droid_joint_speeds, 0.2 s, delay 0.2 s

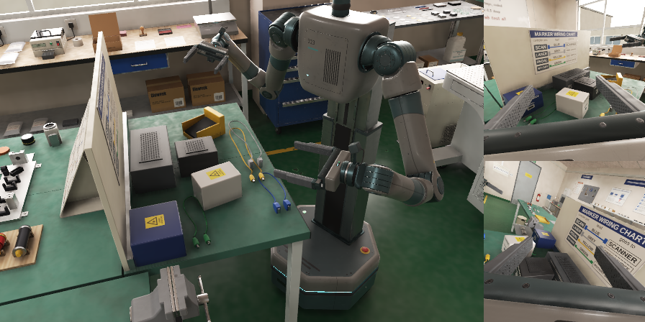R joints -21 24 75 131 -65 80 -54, 335 -479 353, 86 50 -7, 50 -82 27, 128. L joints 11 33 8 115 -71 72 -43, 532 203 302, 28 -96 -7, -95 -29 12, 128. Torso joints 812. Base. Camera 1246 827 968, -53 -62 -58, -74 67 -4

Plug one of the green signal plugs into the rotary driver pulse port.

[0.00, 0.00, 0.01, 0.01, 0.01, 0.00, 0.00, 0.00, -0.01, 0.00, 0.01, 0.01, 0.00, 0.00, 0.00, 0.00, 0.000, 0.035, -0.117, 0.19]
